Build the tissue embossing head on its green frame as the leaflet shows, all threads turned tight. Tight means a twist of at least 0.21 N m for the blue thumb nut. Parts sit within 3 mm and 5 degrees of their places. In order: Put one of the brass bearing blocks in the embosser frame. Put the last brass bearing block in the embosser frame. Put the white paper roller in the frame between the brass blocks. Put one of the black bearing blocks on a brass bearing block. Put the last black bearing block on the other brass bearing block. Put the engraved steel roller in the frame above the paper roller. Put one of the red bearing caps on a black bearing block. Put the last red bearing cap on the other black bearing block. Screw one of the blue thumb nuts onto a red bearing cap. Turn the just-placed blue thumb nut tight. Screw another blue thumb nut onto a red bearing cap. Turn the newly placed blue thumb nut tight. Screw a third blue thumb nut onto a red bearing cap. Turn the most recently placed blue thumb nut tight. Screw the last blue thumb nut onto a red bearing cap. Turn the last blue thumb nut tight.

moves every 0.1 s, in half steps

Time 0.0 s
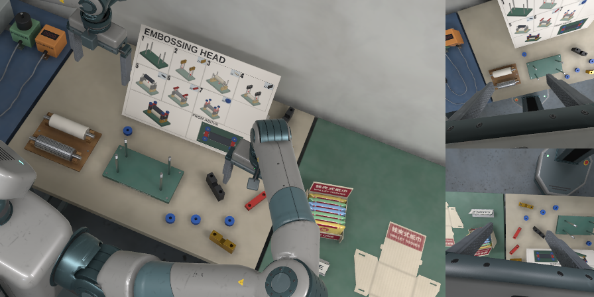C560 R555838414500600500412500547128e559760329 L459822487500600500588500453128e377767502

R496498499 L496498499
B504497500
B515490500
B529481500
R507504503 B538475500
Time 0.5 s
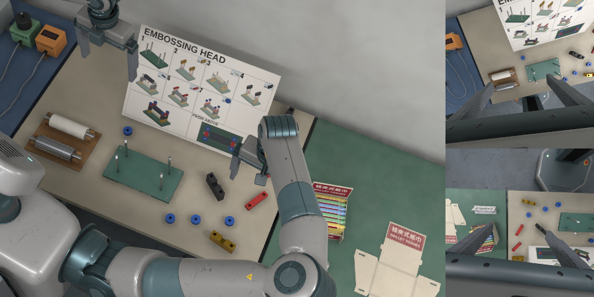C560 R562837418500600500412500547128e565759333 L466822491500600500588500453128e383767505

B538475500
B529480500
B515490500
hold
hold
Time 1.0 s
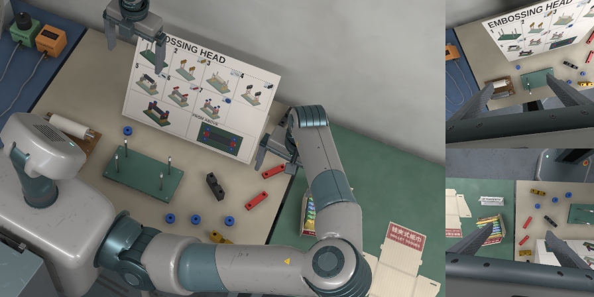C560 R574837423500600500412500547128e578760339 L478822497500600500588500453128e395767512

hold
hold
hold
hold
hold
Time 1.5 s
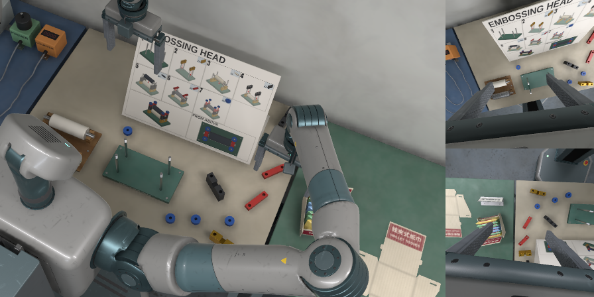C560 R574838424499600500412500547128e578760339 L479822498499600500588501453128e396767512

hold
hold
hold
L500500500
hold
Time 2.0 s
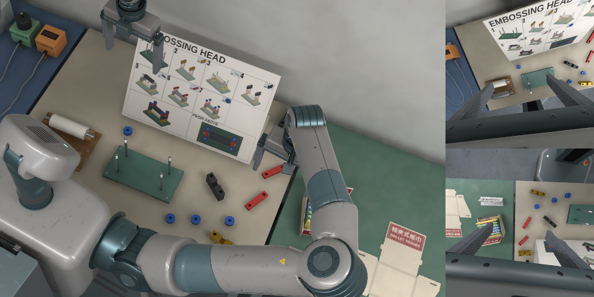C560 R574838424500600500412500547128e578760339 L478822497500600500588500453128e395767512

hold
hold
R497498495
R499498494500502500500
R502498490500504500500
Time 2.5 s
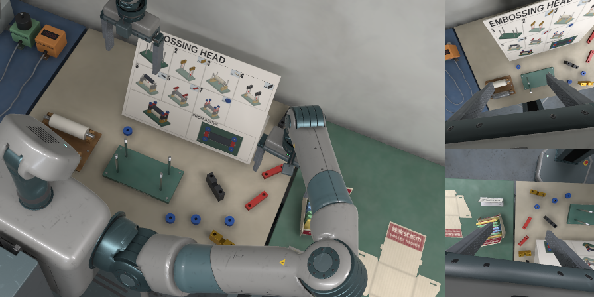C560 R574838423500600500412500548128e578760339 L478822497500600500588500453128e395767512

R505498487502506500500
R505498483502506500500e499506484
R506500479502508502500e498506479
R507500475502510502500e496506477
R508502471502510502500e499510473
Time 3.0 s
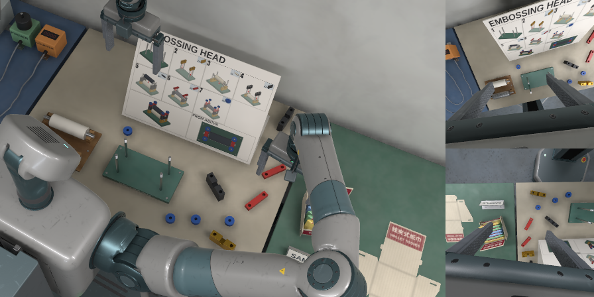C560 R576838419498600501415498552128e578762334 L478822497500600500588500453128e395767512

R508502469502512502500e500514469
R508504467501512504500e500518467
R507506465501514504500e499520463
R507508463503514507500e499524461
R505512462503514507500e500528457
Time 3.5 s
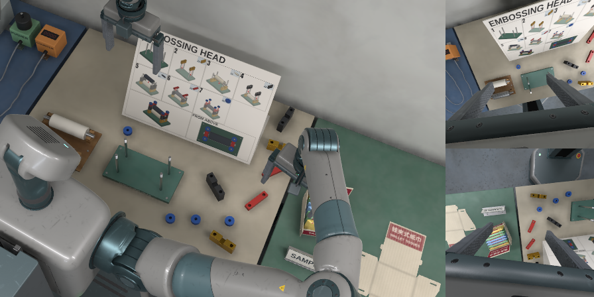C560 R578840413495600503420494560128e578766326 L478822497500600500588500453128e395767512

R503514462503514507500e500530457 L496498499
R501518462503516507500e502536458
R499520463502516509500e502540458
R495522464504516511500e504546458
R492524466504514513500
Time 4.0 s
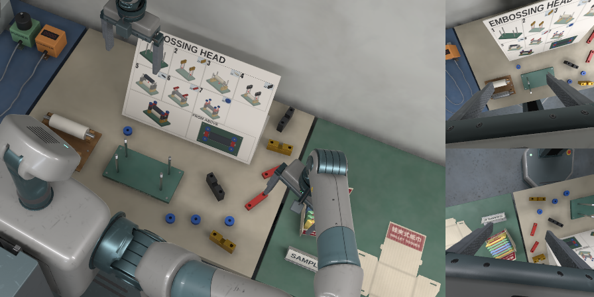C560 R578844405489599507428487568128e578774316 L478822497500600500588500453128e395767512

R488526469504512513500
R485530473504512513500e508556471
R482532476504510513500e509560473
R477534481501510514500e513566476
R474536487501508514500e514566480
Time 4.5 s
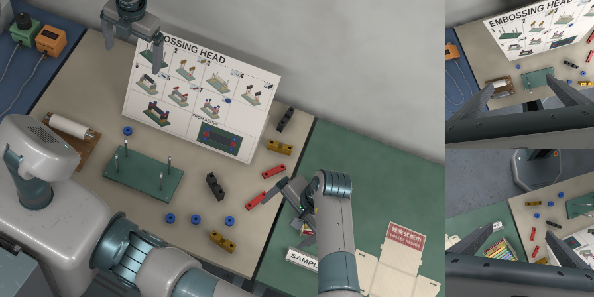C560 R575851400480597511435478573128e579786309 L478822497500600500588500453128e395767512

R471536492501506514500e517570487
R468536496503506515500e516570493
R463534501501504514500e519574495
R460534505501502514500e521574506
R457532510501498514500e524574515
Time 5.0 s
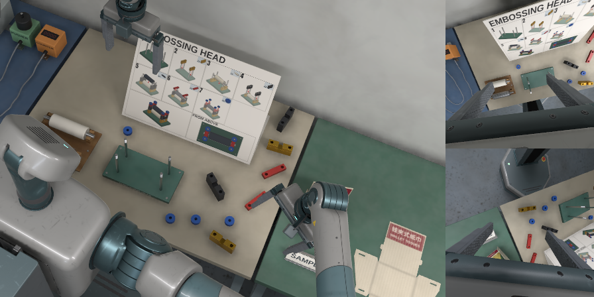C560 R569858400470594514441471575128e582799306 L478822497500600500588500453128e395767512

R457530514499496514500e525568519
R454528518499496514500e526566525
R454526520498494512500e528564534
R451522521498492510500e527556538
R451520523498490510500e528548544
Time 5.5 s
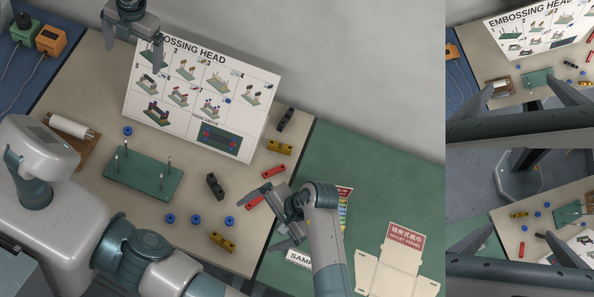C560 R560864404461591512441466573128e586812311 L478822497500600500588500453128e395767512

R450516525497490507500e526542548
R453514524497490506500
R453510524495488503500
R455508522495488503500e524524557 Le504502501
R457506520494488501500e525518560
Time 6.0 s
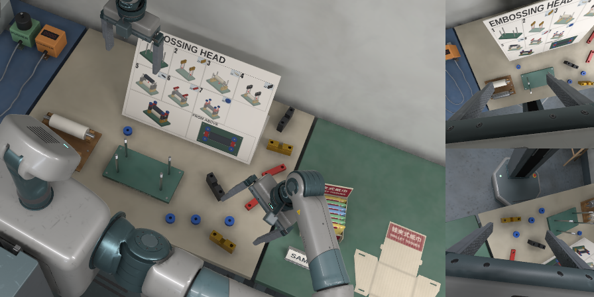C560 R551867409457590506436465569128e591820321 L478822497500600500588500453128e395767512

R460504519494488499500e521504559 Le504502501
R460502519493486497500e524500566
R464500516493486495500e521492563 Le504500501
R469498512493486493500e517488560 Le504500499
R474498509493488493500e512484553
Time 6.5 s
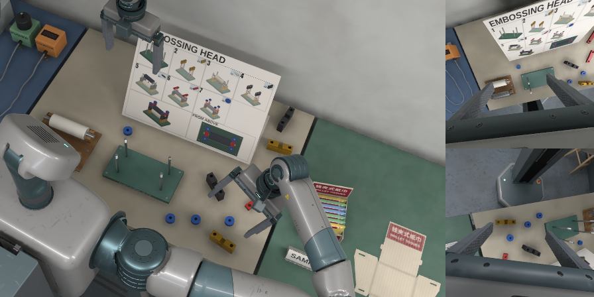C560 R544868413460592497429471564128e596820333 L478822497500600500588500453128e395767512

R477496506492490490500e512480553
R481494505492490490500e510474553
R483494503492490488500e508470552
R486492501492490488500e507468548
R488492500492492488500e506470544
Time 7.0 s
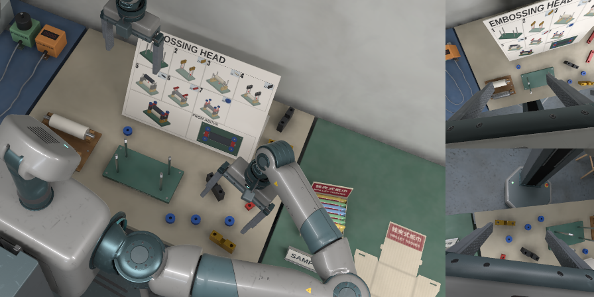C560 R541867414467594489423480560128e598814343 L478822497500600500588500453128e395767512

R492492499492494488500e505472540
R494492499494494489500e501466537
R496492497494494489500e502470531
R498492498494496489500e501468529
R499492496494496489500e499468528
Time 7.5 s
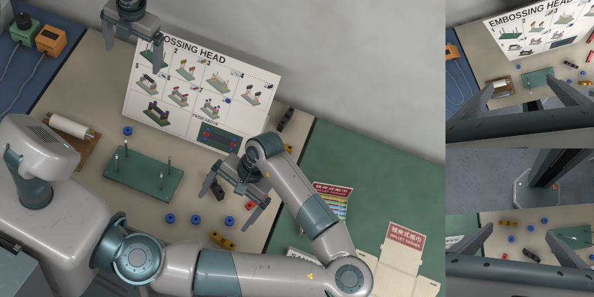C560 R541866413475596483419489558128e598808350 L478822497500600500588500453128e395767512

R499492496494496489500e499468526
R501490496496496489500e498472522
R501490496496498491500e499476518
R501492494496498491500e499480516
R501494494e498482512
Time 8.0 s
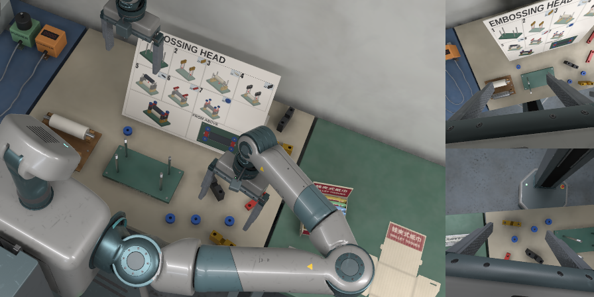C560 R541865413482596480418497557128e598802354 L478822497500600500588500453128e395767512

R501494496497500493500e498482512
hold
R498496498499500496500
hold
hold
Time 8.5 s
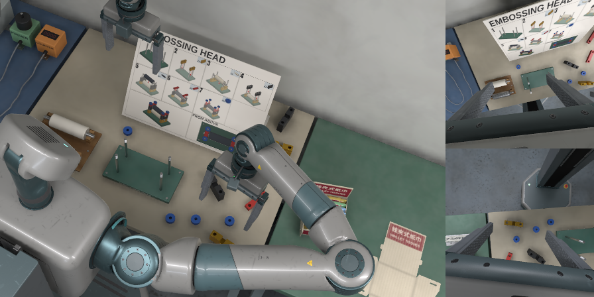C560 R542864412485597479417500556128e598800355 L478822497500600500588500453128e395767512

R498498500
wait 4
R496496499
R494496499
hold
hold
hold
R501534492500500500465
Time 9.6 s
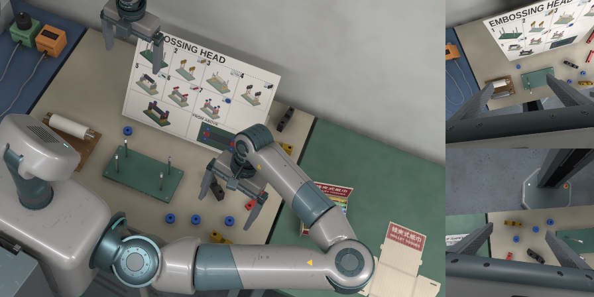C560 R541864412485597479417500556128e597800356 L478822497500600500588500453128e395767512

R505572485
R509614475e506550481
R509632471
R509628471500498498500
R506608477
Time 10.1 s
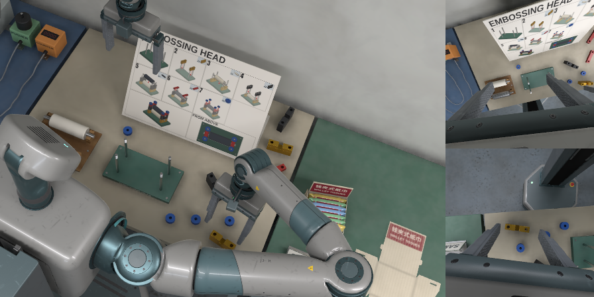C560 R543887408485596478417500556093e599809352 L478822497500600500588500453128e395767512

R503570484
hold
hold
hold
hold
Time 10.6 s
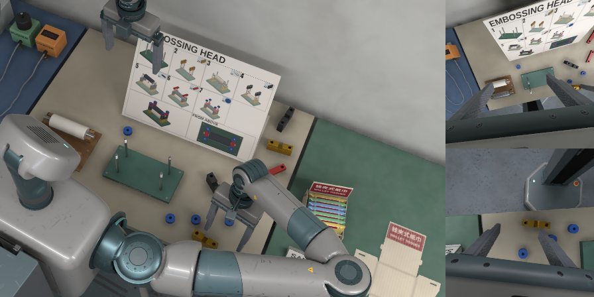C560 R544894406486597478417500556093e599813351 L478822497500600500588500453128e395767512

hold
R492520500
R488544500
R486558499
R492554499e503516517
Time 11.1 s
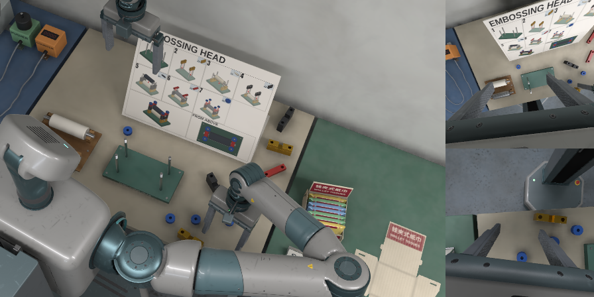C560 R542901406486597478417500556093e599815353 L478822497500600500588500453128e395767512

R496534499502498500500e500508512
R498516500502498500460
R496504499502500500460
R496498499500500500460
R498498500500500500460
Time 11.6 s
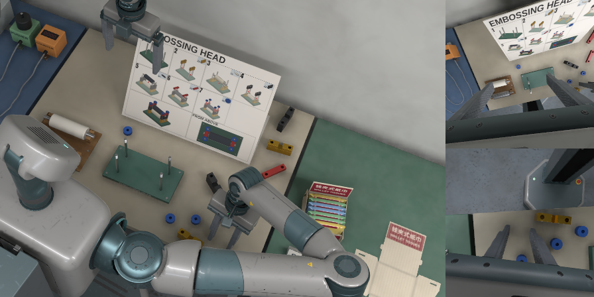C560 R542904406486597479417500555033e599816354 L478822497500600500588500453128e395767512

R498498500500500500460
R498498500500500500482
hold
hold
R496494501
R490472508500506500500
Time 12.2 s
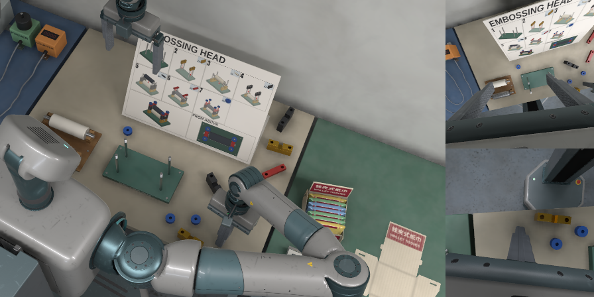C560 R542904406485597478417500555000e599816354 L478822497500600500588500453128e395767512

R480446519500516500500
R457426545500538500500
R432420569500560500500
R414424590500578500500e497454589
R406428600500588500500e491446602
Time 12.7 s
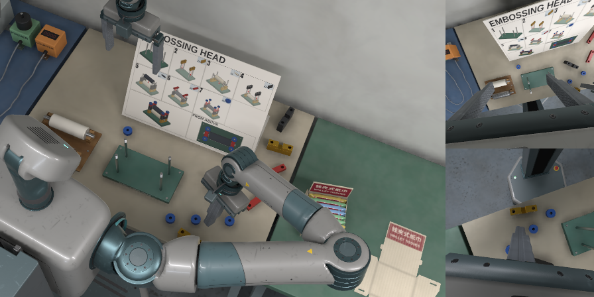C560 R532890418480597485441500580000e599810363 L478822497500600500588500453128e395767512

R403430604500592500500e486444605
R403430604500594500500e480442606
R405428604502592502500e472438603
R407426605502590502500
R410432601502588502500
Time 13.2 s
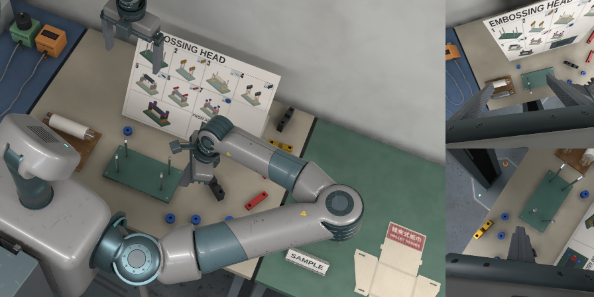C560 R513876440475597500501500600000e595797385 L478822497500600500588500453128e395767512

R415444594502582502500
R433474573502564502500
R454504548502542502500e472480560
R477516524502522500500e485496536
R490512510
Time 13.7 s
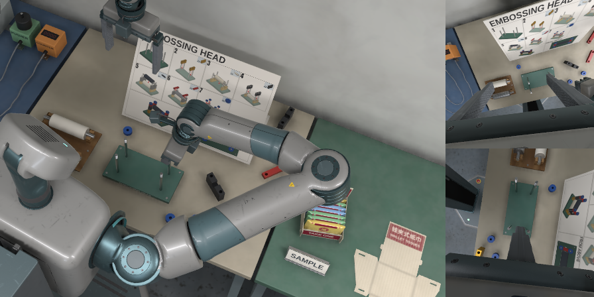C560 R502873452476597509537500593000e588789401 L478822497500600500588500453128e395767512

hold
hold
hold
R510498467501478504540
R522500435502454509540
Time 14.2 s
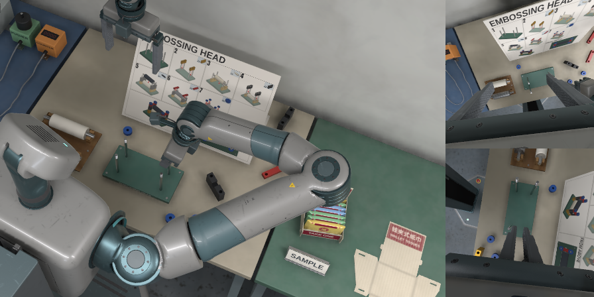C560 R502873450475596509532500595031e588789401 L478822498500600500588500453128e395767512

R534508405501426514540e555594401
R538516393501406518540e551616404
R542528386498394520538e541612412
R544538384494388519500
R547554379492384519500
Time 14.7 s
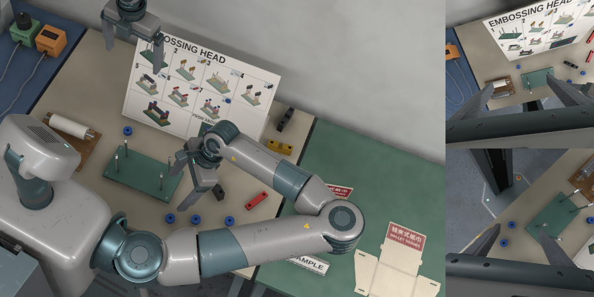C560 R511878429464592487466500594094e597808381 L478822497500600500588500453128e395767512

R550568375488380518500
R549574381487390516500
R546574399488414512500e503546496
R534558425491444506500e498532498
R518534457
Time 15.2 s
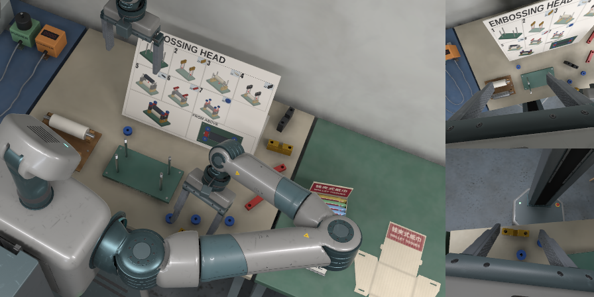C560 R521892408472587459417499555094e599820376 L478822497500600500588500453128e395767512

hold
hold
hold
R498500500
R498504500
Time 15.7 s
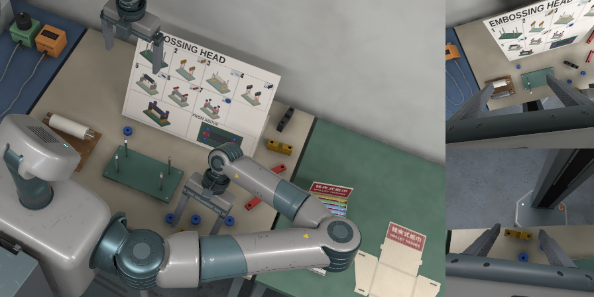C560 R521893407473587458415500553094e599821376 L478822497500600500588500453128e395767512

R498524498
R498544498
R498556500
R498552500
R498536500
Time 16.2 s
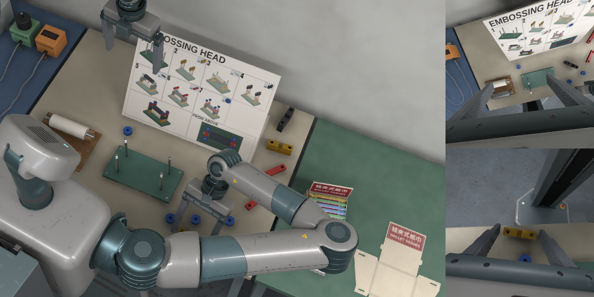C560 R521902407473587458415500553094e598826377 L478822497500600500588500453128e395767512

R498518500500502498460
R498506500500502498460
R498500500500500500460
R498498500500500500490
R496494501500502500490
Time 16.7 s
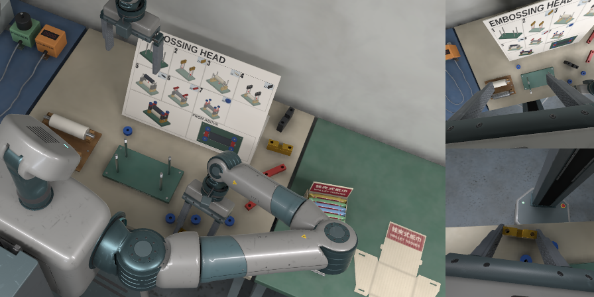C560 R521904406473587458416500554076e598827377 L478822497500600500588500453128e395767512

R492466511500510500490
R483432525500524500500e503464496
R470402553500550500500e503446496
R454388581500574500500
R446386604500590500500
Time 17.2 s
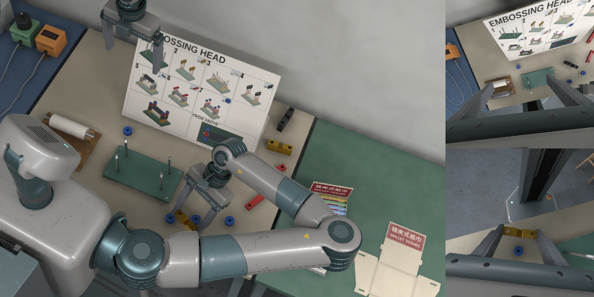C560 R516889416462587468435500576076e599820376 L478822497500600500588500453128e395767512

R442388615500598500500
R440396623500602500500e495446517
R441404629500606502500e494444521
R445426630502608502500e491448529
R450450623502606502500e487446534
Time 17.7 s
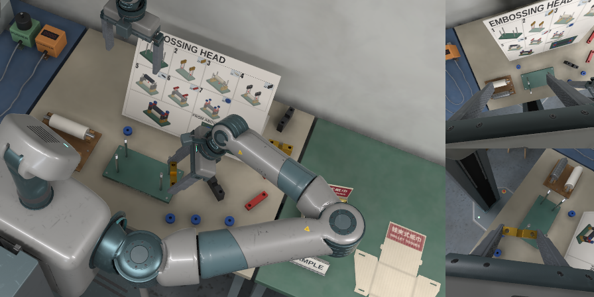C560 R505870441451587501503501600076e598809380 L478822497500600500588500453128e395767512

R462486595502586502500e490464533
R472516564502560502500e490480533
R483524535502534500500
R491518515
hold
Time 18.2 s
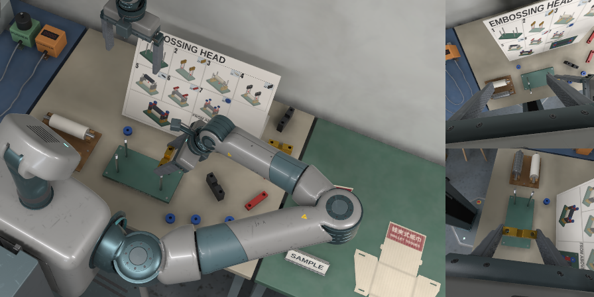C560 R501872453454587519537500593076e596804385 L478822497500600500588500453128e395767512

hold
hold
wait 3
R500498498
hold
hold
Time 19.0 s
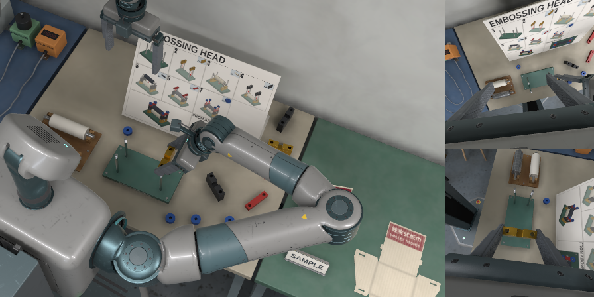C560 R501873453454587519537500593076e596804385 L478822497500600500588500453128e395767512

R498498500
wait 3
R496500497500500502500
R496504497
R496508497
R496510497
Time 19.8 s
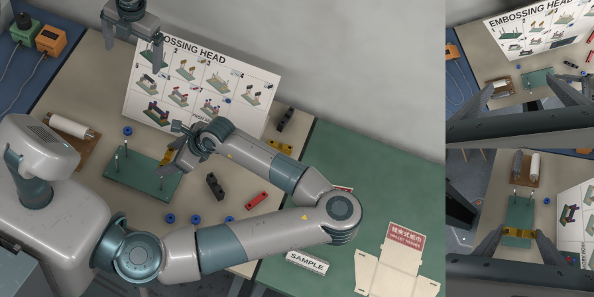C560 R501874452453586518537500593076e596805385 L478822497500600500588500453128e395767512

R496510497
R498510500
R498510500
R498510500
R498510500
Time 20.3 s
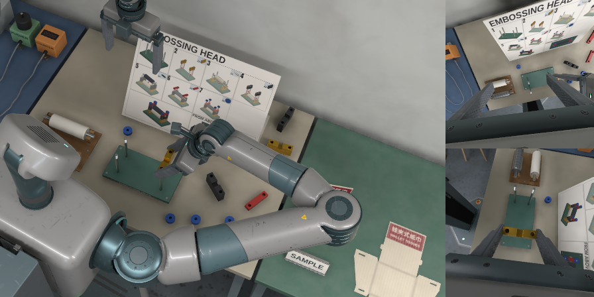C560 R501876452453586518537500593076e596807386 L478822497500600500588500453128e395767512

R498510500
R498510500
R498510500
R498510500
R498508500
